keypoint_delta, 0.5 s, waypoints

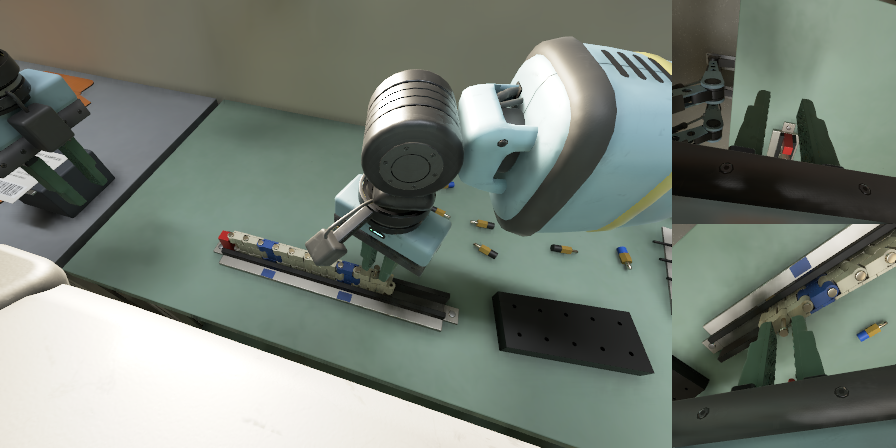R 55 348 180, 0 100 -1, -79 0 61, 16. L -326 277 259, 0 100 0, 30 0 95, 26. Base. Head 17 54. Camera 433, 0 81 58, 100 0 0

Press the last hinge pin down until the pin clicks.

R500488498497500504504500499 L500500500499500500499499500 B500500500 E500499
